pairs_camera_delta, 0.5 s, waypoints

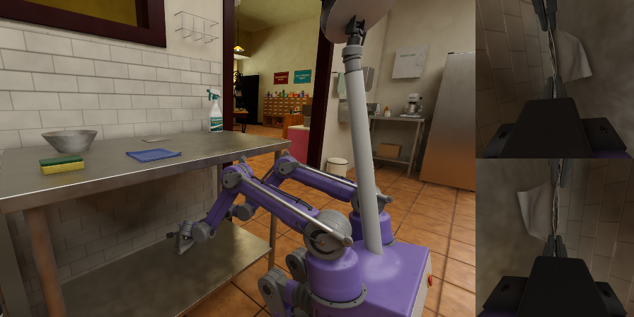R -227 382 1307, -77 43 48, -38 -90 19, 4. L -305 400 1228, -35 33 88, 38 90 -19, 5. Camera 1102, 2 -97 -25

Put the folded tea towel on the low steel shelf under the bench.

R: position x=+77 y=+104 z=-56 rotation rx=-6.1 ry=+1.5 rz=-6.2 grip=-4 | L: position x=+76 y=+104 z=-57 rotation rx=-6.3 ry=+1.3 rz=-6.3 grip=-4
